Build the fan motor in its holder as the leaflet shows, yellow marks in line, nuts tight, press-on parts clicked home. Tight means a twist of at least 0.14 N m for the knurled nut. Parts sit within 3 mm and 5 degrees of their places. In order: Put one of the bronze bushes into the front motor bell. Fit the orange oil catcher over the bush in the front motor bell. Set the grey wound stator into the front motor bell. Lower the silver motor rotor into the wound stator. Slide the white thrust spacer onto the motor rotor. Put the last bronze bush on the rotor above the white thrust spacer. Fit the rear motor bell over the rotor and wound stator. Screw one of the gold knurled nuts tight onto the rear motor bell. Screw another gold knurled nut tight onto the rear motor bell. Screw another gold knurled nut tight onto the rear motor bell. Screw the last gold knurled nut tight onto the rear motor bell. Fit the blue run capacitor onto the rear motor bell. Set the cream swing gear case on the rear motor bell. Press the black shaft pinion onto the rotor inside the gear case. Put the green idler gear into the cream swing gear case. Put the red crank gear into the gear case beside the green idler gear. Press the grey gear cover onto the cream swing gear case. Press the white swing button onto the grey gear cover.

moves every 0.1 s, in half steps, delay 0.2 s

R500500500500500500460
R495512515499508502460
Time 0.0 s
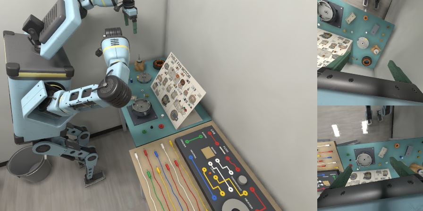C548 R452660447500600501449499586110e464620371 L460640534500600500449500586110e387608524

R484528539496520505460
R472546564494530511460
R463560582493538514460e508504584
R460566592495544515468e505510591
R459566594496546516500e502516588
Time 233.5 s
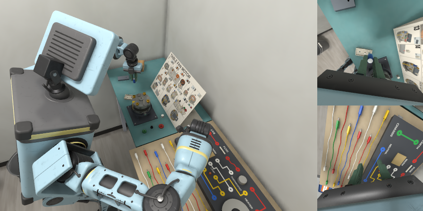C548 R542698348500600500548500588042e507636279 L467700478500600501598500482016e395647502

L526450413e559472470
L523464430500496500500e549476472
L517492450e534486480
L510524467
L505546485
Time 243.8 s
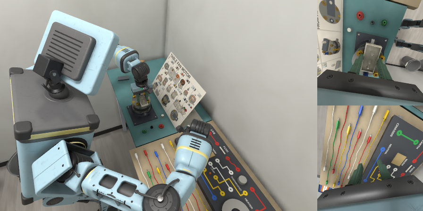C548 R542698348500600500548500588042e507636279 L482702437500600500408500462040e423641486

hold
L500502500497498499500
L500500500497498499510
L500500500
hold
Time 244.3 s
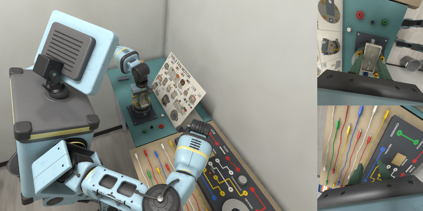C548 R542698348500600500548500588042e507636279 L482702437500600500408500461041e423641486

hold
L500494500
L500470500e498478497
L500446500
L501440494500502500500
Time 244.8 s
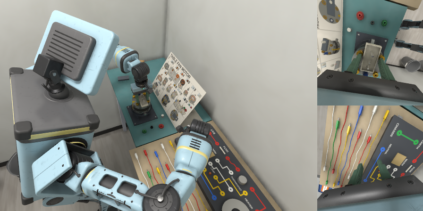C548 R542698348500600500548500588042e507636279 L482700437500600499408500461050e422640486

L505450485500504500500
L513478465500504500500
L524508446500504500478
L540530430500506500500
L552538427500506500500e562516438
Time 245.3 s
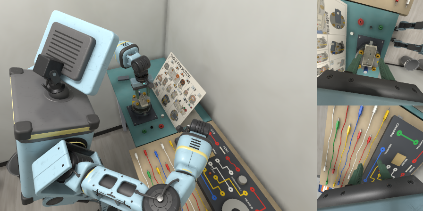C548 R542698348500600500548500588042e507636279 L485691430500600499407500464044e427635481

L546538439500504500500e551512443
L529540457500504500500
L517556475500504500500
L509578489500504500500
L506594494499506498500
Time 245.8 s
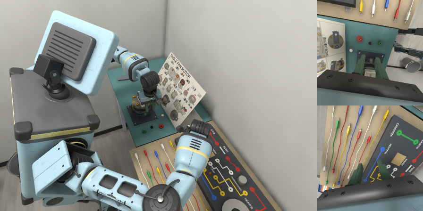C548 R542698348500600500548500588042e507636279 L495703415500600500405500468028e439641468

L504602495499508498500
L502590496e509542492
L501566497500504500500
L502532499
hold
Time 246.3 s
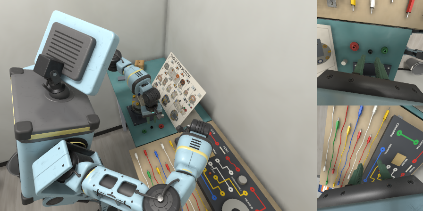C548 R542698348500600500548500588042e507636279 L496727414500600500404500473028e442654466

L500500500
hold
L500502500
L502520499
L501536497502500499500
L501534497
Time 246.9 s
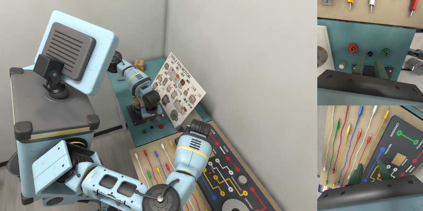C548 R542698348500600500548500588042e507636279 L496730414500600500404500473028e442656466

L501520497500500500472
L500508500
hold
hold
hold
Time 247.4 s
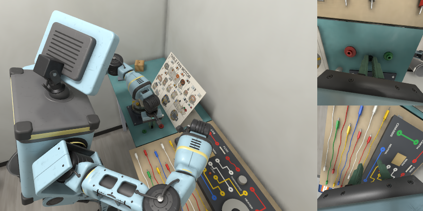C548 R542698348500600500548500588042e507636279 L496735414500600500404500473011e443659465

hold
L499468498500498500500
L497430499
L496400505500496500500e490440514
L491386508500494500500e487432513
L483380518500494500500e477432523
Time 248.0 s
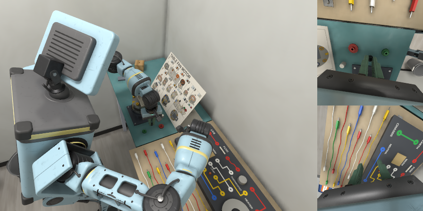C548 R542698348500600500548500588042e507636279 L495722414500600500404500472011e441651467

L477382530500494500500e470436527
L471396548e461444535
L468408564500496500500
L460436581499494503500
L454460593501494502500
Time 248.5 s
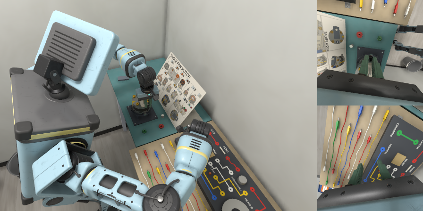C548 R542698348500600500548500588042e507637279 L489692424501600500406501467011e431635476

L457490581500496500500
L466512558500496500500
L480534532
L493544514e491514511
L498530504
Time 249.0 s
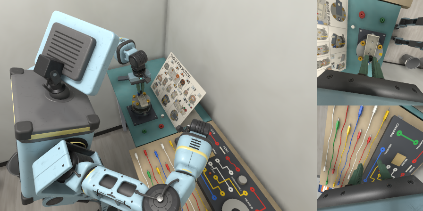C548 R542698348500600500548500588042e507636279 L479690443501600500407500463011e417636489

L500510500
hold
hold
L503508501
L504516502
L504516502
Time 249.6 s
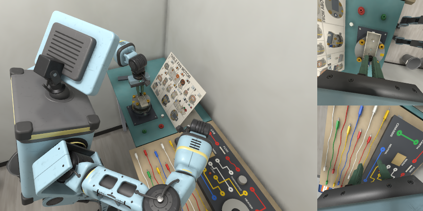C548 R542698348500600500548500588042e507636279 L479694443501600500407500463011e417637490

L501512502
L500512500
L500512500
hold
hold
